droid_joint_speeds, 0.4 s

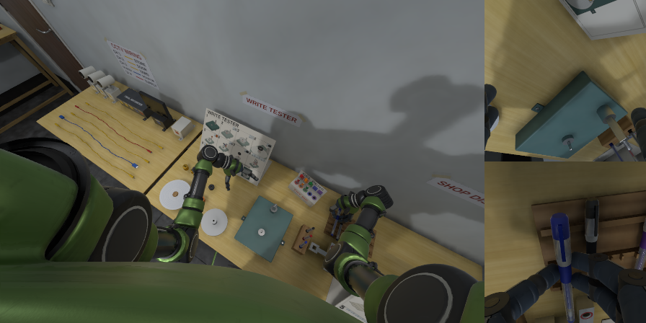R joints 30 11 70 29 -102 81, 422 -384 58, -27 -5 -96, -25 -96 12, 8, tips 0 -13 146, 12 12 147, -12 12 147. L joints 7 -2 94 61 -89 112, 441 113 146, -15 -40 -90, 39 -86 31, 126, tips 0 75 145, 12 -74 147, -12 -74 147. Torso joints 789. Base. Camera 97 17 977, 48 13 -87, 26 -97 0

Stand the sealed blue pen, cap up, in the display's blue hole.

[-0.01, -0.06, 0.12, 0.03, -0.01, -0.04, 1.00, 0.000, 0.000, 0.000, 0.000, 0.000, 0.000, 0.000, 0.000, 0.000, 0.00, 0.00, 0.00, 0.00, 0.00, 0.00, 0.00, 0.000, 0.000, 0.000, 0.000, 0.000, 0.000, 0.000, 0.000, 0.000, 0.000, 0.000, 0.000, 0.000]
